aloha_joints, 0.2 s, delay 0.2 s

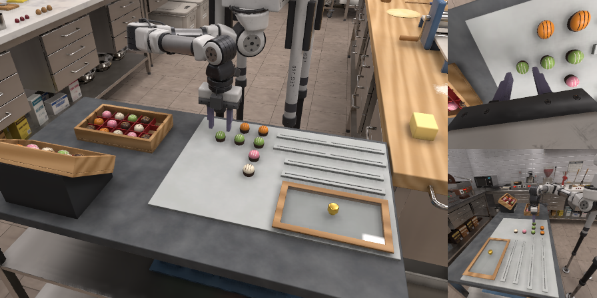R joints 57 95 -77 128 -78 98 -114, 605 43 61, -1 -1 -100, -10 100 -1, 41. Torso joints 614. Base. Camera 1403 371 603, -75 -30 -59, -37 93 0
[0.998, 1.654, -1.348, 2.230, -1.364, 1.708, -1.986, 0.38, 0.614, 0.000, 0.000, 0.000]

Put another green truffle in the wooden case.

[1.000, 1.646, -1.362, 2.235, -1.378, 1.700, -1.987, 0.33, 0.614, 0.000, 0.000, 0.000]
